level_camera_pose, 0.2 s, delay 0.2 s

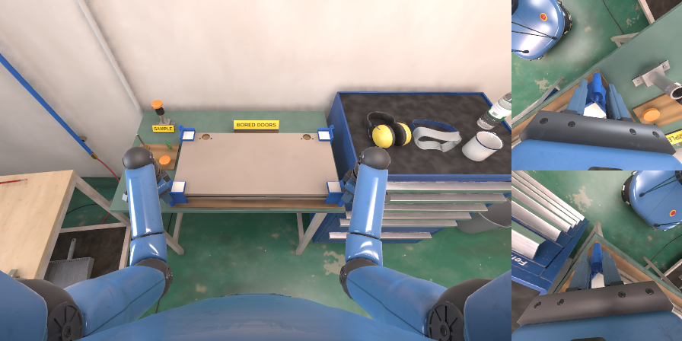R 332 769 390, 0 100 0, -70 0 -72, 23. L -328 770 391, 0 100 0, -69 0 73, 35. Base. Head 0 57. Camera 1704, 0 84 54, 100 0 0
R583692347500600500430500428023 L418693348500600500431500573035 B500500500 E500500

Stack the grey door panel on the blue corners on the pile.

R583693348500600500430500428035 L418692348500600500431500573035
